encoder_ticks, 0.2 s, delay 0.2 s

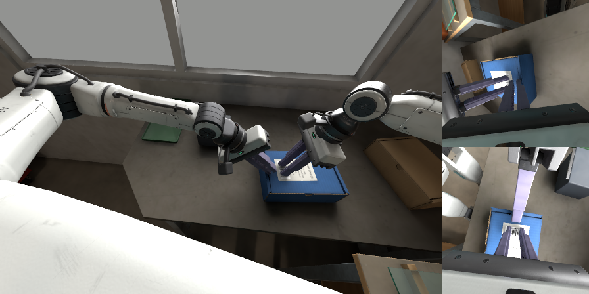R joints 86 38 -94 101 96 -72 -46, 439 -88 835, -6 27 -96, 96 28 2, 22. L joints 79 36 -98 114 69 -39 -81, 424 -45 835, 19 -64 -75, -20 72 -67, 7. Torso joints 311. Base. Head 17 53. Camera 138 23 1272, 58 18 -79, 30 -96 0
3026,2481,974,3198,3145,1234,1530,22,2943,2455,934,3343,2837,1602,1129,7,311,0,0,2048,2243,2649

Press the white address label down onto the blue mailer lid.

3006,2552,983,3157,3167,1207,1419,22,2937,2440,924,3325,2836,1593,1127,10,310,0,0,2048,2243,2649
